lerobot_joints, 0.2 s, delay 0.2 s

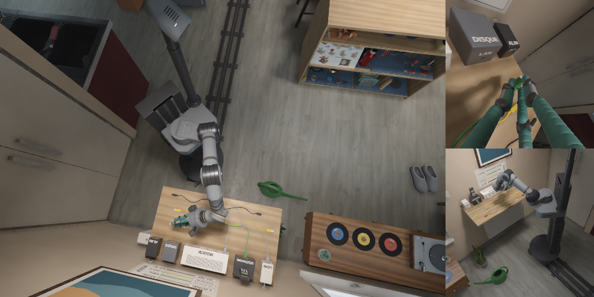R joints -34 68 53 92 127 -75 72, 405 -360 106, -43 -75 -50, -25 -43 87, 18. Torso joints 853. Base. Camera 567 -62 1368, -23 13 -96, 66 75 -6
{"j1.pos": -34.5, "j2.pos": 68.0, "j3.pos": 52.9, "j4.pos": 92.4, "j5.pos": 126.6, "j6.pos": -75.1, "j7.pos": 71.7, "grip.pos": 14, "t1.pos": 853.3, "forward.pos": 0.0, "left.pos": 0.0, "turn_left.pos": 0.0}

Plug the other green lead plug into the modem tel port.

{"j1.pos": -43.6, "j2.pos": 76.8, "j3.pos": 43.8, "j4.pos": 106.4, "j5.pos": 106.6, "j6.pos": -64.0, "j7.pos": 72.1, "grip.pos": 0, "t1.pos": 853.3, "forward.pos": 0.0, "left.pos": 0.0, "turn_left.pos": 0.0}
